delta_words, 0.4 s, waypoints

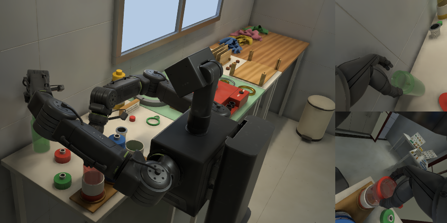R -147 755 910, 0 100 0, -24 0 -97, 61, tips 13 4 104, 20 77 105, 5 78 105, -8 35 47, -18 35 43. L -403 745 1151, 0 100 0, 48 0 -88, 60, tips 13 -3 105, 20 -75 105, 5 -76 105, -9 -34 55, -18 -32 50. Base. Camera 1736, 7 51 86, 99 -13 0

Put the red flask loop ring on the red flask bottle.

R down 18 close 13t500502500i500499500m500500500r500500500l501499501 L left 1 down 30 near 1 tipaway 0 close 1t500500500i500502500m500502500l501500500 B501500500
